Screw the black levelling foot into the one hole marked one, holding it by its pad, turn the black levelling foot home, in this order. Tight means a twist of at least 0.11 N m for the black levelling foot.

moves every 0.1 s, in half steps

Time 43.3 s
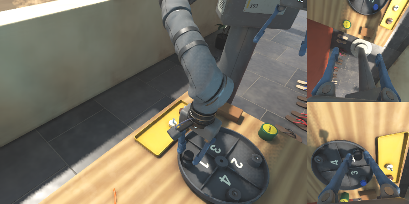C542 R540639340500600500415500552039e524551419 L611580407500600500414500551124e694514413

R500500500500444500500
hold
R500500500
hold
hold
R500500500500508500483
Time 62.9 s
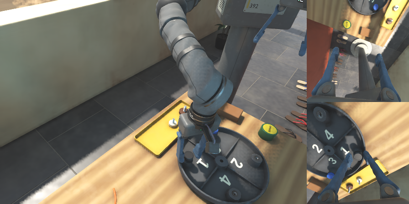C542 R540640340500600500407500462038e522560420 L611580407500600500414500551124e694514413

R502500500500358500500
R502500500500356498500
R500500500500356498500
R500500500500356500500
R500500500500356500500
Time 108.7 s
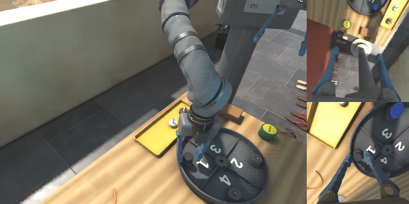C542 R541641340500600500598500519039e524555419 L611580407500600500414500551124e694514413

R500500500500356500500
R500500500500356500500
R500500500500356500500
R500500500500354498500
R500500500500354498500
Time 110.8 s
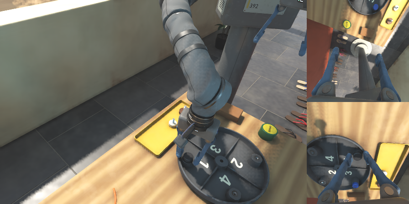C542 R540641341500600500415500553031e524552419 L611580407500600500414500551124e694514413

R500500500500630500500
R500500500500644500500
R500500500500648500500
R500500500500648500500
R500500500500648500500
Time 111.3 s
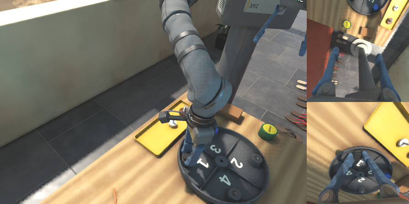C542 R541642340500600500509500600028e524553419 L611580407500600500414500551124e694514413

R500500500500648500500
R498500500500648500500
R498500502500648500500
R500500502500648500500
R500500502500648500500
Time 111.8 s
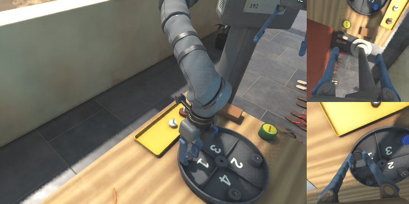C542 R541642340500600500585500552028e524554419 L611580407500600500414500551124e694514413

R500500502502648500500
R500500502502648500500
R500500502502648500500
R500500502500648500500
R500500502500650500500
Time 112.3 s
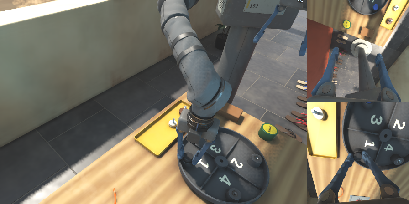C542 R540642340500600500588500453028e524556419 L611580407500600500414500551124e694514413

R500500502500650500500
R502500502500648500500
R502500502500648500500
R502500502500648500500
R502500502500648500500
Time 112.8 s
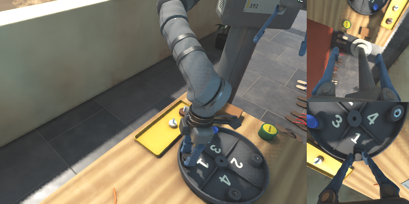C542 R540642340500600500503500400028e523557420 L611580407500600500414500551124e694514413

R502500502500648500500
R502500500500648500500
R502500500500648500500
R502500500500648500500
R502500500500648500500
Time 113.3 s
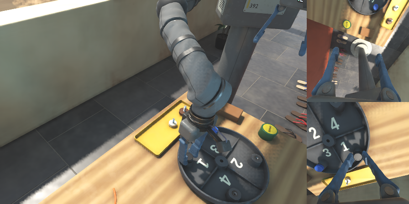C542 R540642341500600500415500447028e523559420 L611580407500600500414500551124e694514413

R502500500500640500500
R502500500500602500500
hold
R500500500500522500500
hold
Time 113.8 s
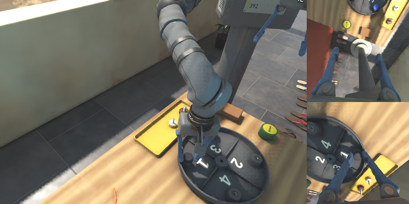C542 R540642341500600500400500499028e523561420 L611580407500600500414500551124e694514413

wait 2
R502500498500498500511
R502500498500492500500
R502500498500474500500
R500500498500452500500
R500500500500416498500
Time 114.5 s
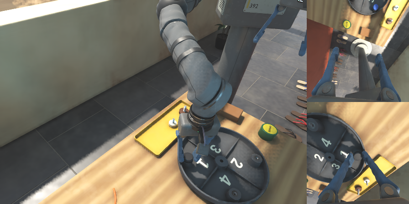C542 R541642340500600500401500488037e523561420 L611580407500600500414500551124e694514413

R500500500500388500500
R498500500500366500500
R500498500500358500500
R500498500500356500500
R500500500500356500500
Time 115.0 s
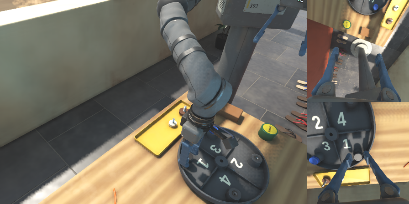C542 R541642340500600500446500416039e523559420 L611580407500600500414500551124e694514413

R500502500500356500500
R500500500500356500500
R500500500500356500500
R500498500500356500500
R500500500500356500500
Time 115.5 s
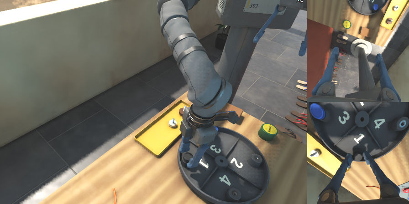C542 R540642340500600500542500409039e523557420 L611580407500600500414500551124e694514413

R500500500500356500500
R500500500500354500500
R500500500502354500500
R500500500500354500500
R500500500500356500500
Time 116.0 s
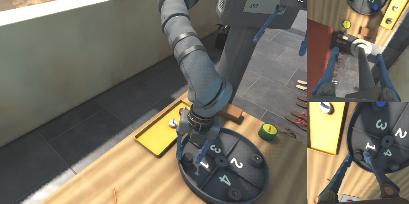C542 R541642340500600500599501489039e524555419 L611580407500600500414500551124e694514413

R500500500500356498500
R500500500500356500500
R500500500502356500500
R500500500500356500500
R500500500500356500500
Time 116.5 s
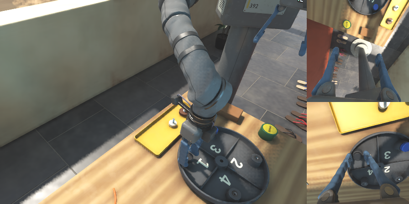C542 R541642340500600500562500578039e524554419 L611580407500600500414500551124e694514413

R500500500500356498500
R500500500500356500500
R500500500500356500500
R500500500500354500500
R500500500502354500500
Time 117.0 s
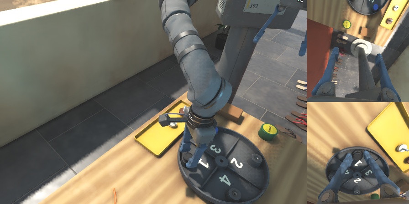C542 R541642340500600500466500594039e524553419 L611580407500600500414500551124e694514413

R500500500502354500500
R500500500500364500500
R500500500500402500500
R500500500500444500500
hold
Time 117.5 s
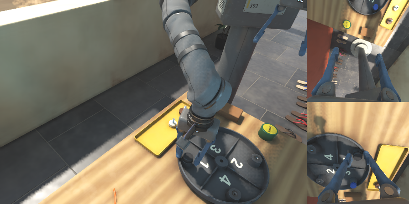C542 R540642340500600500407500538039e525552419 L611580407500600500414500551124e694514413

hold
hold
hold
R500500500500508500483
R500500500500522500500
R500500500500562500500
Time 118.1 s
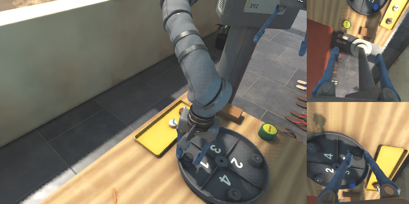C542 R541642340500600500409500542036e525552418 L611580407500600500414500551124e694514413

R500500500500600500500
R500500500500630500500
R500500500500642502500
R500500500500648500500
R500500500500648500500
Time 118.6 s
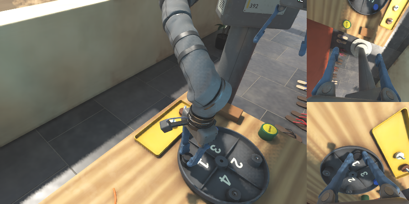C542 R541642340500600500468500595028e524553419 L611580407500600500414500551124e694514413

R500500500500648500500
R500500500500648500500
R500500500500650500500
R500500500500650500500
R500500502500648500500
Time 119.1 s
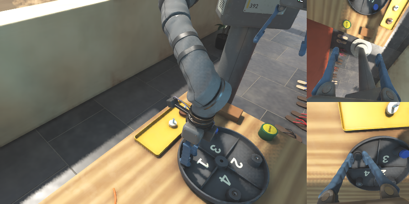C542 R541642340500600500566500575028e524554419 L611580407500600500414500551124e694514413

R500500502500648500500
R500500502502648500500
R500500502502648500500
R500500502502648500500
R500500502500648500500
